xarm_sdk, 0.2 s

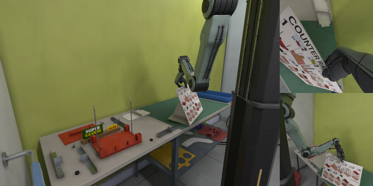R 145 -564 263, -59 -32 -75, 79 -40 -45, 0, tips 20 47 148, 31 64 150, 9 65 148, -14 51 67. Base. Camera 287 761 528, 19 -95 -24, -98 -19 -2
arm.set_servo_cartesian([144.6, -564.3, 263.4, -148.8, 29.2, 79.5])
arm.set_gripper_position(0)
arm.move_thumb(19.5, 47.4, 148.3)
arm.move_index(30.6, 64.1, 149.7)
arm.move_middle(8.6, 64.6, 148.5)
arm.move_ring(-14.1, 50.7, 67.2)
base.move(0.0, 0.0, 0.0)

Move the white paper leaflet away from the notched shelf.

arm.set_servo_cartesian([156.9, -571.4, 256.7, -148.9, 29.3, 79.5])
arm.move_thumb(21.4, 65.9, 141.2)
arm.move_index(28.6, 55.0, 146.0)
arm.move_middle(7.3, 57.9, 145.6)
arm.move_ring(-14.2, 50.7, 67.1)
base.move(-0.1, 0.0, 0.0)
